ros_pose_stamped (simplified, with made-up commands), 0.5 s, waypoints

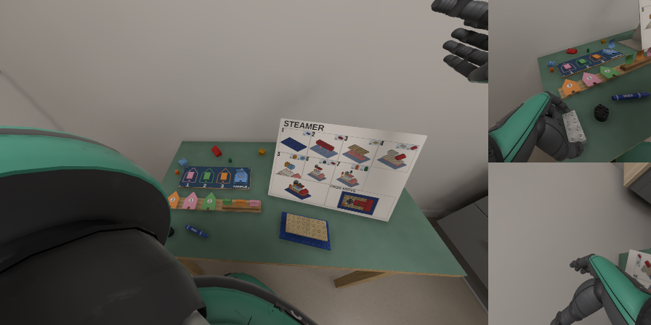R 553 -37 534, 58 80 15, 80 -53 -28, 96, tips 15 -12 123, 21 106 124, 4 106 125, -13 107 122, -28 104 102. L 73 461 23, 19 -39 -90, -89 -45 0, 38, tips 15 -10 124, 15 -83 125, 6 -44 70, -10 -40 62, -21 -40 57. Base. Head 34 44. Camera 97 46 577, 55 40 -73, 56 -83 -4
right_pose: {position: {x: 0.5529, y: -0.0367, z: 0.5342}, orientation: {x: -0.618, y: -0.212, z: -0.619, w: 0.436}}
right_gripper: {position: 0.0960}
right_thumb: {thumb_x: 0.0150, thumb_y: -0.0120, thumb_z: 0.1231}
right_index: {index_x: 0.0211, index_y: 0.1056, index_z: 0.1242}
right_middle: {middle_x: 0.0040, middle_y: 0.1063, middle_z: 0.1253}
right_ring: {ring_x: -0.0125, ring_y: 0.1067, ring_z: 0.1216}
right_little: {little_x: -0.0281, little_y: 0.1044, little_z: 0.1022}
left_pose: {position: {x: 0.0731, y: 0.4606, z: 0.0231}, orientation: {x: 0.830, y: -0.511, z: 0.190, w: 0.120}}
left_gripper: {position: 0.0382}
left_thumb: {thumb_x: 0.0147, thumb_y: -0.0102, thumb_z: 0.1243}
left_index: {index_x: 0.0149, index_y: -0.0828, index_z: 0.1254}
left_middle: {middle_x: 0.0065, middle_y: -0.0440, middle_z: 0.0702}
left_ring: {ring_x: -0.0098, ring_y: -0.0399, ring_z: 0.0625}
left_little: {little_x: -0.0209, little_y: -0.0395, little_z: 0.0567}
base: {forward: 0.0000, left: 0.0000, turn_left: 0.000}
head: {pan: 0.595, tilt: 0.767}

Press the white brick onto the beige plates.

right_pose: {position: {x: 0.5531, y: -0.0371, z: 0.5346}, orientation: {x: -0.618, y: -0.212, z: -0.620, w: 0.434}}
left_pose: {position: {x: 0.0748, y: 0.4611, z: 0.0338}, orientation: {x: 0.827, y: -0.515, z: 0.190, w: 0.123}}
left_gripper: {position: 0.0238}
left_thumb: {thumb_x: 0.0160, thumb_y: -0.0348, thumb_z: 0.1212}
left_index: {index_x: 0.0171, index_y: -0.0582, index_z: 0.1214}
left_middle: {middle_x: 0.0065, middle_y: -0.0440, middle_z: 0.0658}
left_ring: {ring_x: -0.0097, ring_y: -0.0404, ring_z: 0.0582}
left_little: {little_x: -0.0211, little_y: -0.0406, little_z: 0.0529}
base: {forward: -0.0001, left: 0.0000, turn_left: 0.000}
